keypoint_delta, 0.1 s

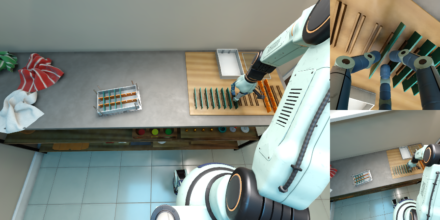R 383 690 415, 0 100 0, -100 0 0, 18, tips 0 -17 147, 15 8 146, -14 9 146. Base. Camera 739, 0 90 43, 100 0 0

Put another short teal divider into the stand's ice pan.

R501510499491500501508500501t500505500i496498500m503497500 B500500500
